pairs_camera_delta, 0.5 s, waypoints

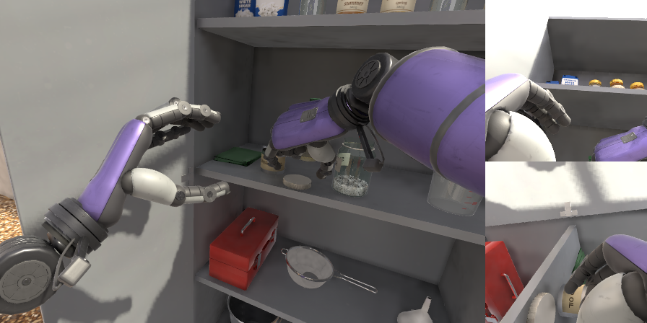R 158 19 733, 19 53 83, -93 -18 33, 66, tips 27 19 218, 27 145 219, 11 76 130, -17 70 115, -37 68 104. L -60 -18 520, 82 -4 57, 16 97 -17, 119, tips 27 -9 218, 37 -154 219, 7 -155 219, -22 -156 213, -48 -159 190. Camera 292, 6 -95 -31

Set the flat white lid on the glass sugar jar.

R: position x=-1 y=+31 z=+13 rotation rx=+0.1 ry=+0.0 rz=+0.0 grip=+1 thumb thumb_x=+0 thumb_y=+0 thumb_z=+0 index index_x=+0 index_y=+0 index_z=+0 middle middle_x=+0 middle_y=+0 middle_z=+0 ring ring_x=+0 ring_y=+0 ring_z=+0 little little_x=+1 little_y=+0 little_z=+0 | L: position x=+0 y=+0 z=+0 grip=+1 thumb thumb_x=+0 thumb_y=+0 thumb_z=+0 index index_x=+0 index_y=+1 index_z=+0 middle middle_x=+0 middle_y=+0 middle_z=+0 ring ring_x=+0 ring_y=+0 ring_z=+0 little little_x=+0 little_y=-1 little_z=-1
